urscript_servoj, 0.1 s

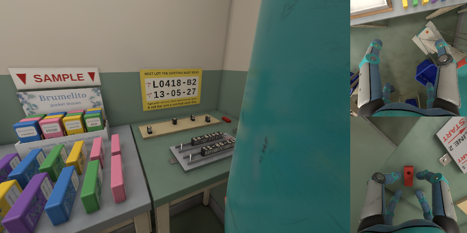R joints -54 46 48 112 69 -90 11, 50 -644 46, 1 0 -100, 79 -61 1, 47, tips 0 -30 123, 30 0 123, 0 30 123, -30 0 123. L joints 89 55 -49 111 -71 110 -10, 377 179 345, 0 0 -100, 0 -100 0, 126, tips 0 73 123, 73 0 123, 0 -73 123, -73 0 123. Torso joints 503. Base. Head -60 22. Camera 123 -80 284, 47 -80 -37, -86 -50 0
servoj([-0.9457, 0.7986, 0.8428, 1.9515, 1.1989, -1.5717, 0.1974]) # right
rq_move(160) # right
set_thumb([0.000, -0.030, 0.123]) # right
set_index([0.030, 0.000, 0.123]) # right
set_middle([0.000, 0.030, 0.123]) # right
set_ring([-0.030, 0.000, 0.123]) # right
servoj([1.5524, 0.9550, -0.8613, 1.9390, -1.2416, 1.9239, -0.1713]) # left
rq_move(0) # left
set_thumb([0.000, 0.073, 0.123]) # left
set_index([0.073, 0.000, 0.123]) # left
set_middle([0.000, -0.073, 0.123]) # left
set_ring([-0.073, 0.000, 0.123]) # left
set_torso([0.503])
set_base([0.000, 0.000, 0.0000])
set_head([-1.0414, 0.3812])

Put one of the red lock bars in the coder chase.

servoj([-0.9310, 0.7865, 0.8078, 1.9376, 1.1731, -1.5485, 0.1922]) # right
rq_move(159) # right
set_thumb([0.000, -0.031, 0.123]) # right
set_base([0.000, 0.000, -0.0001])
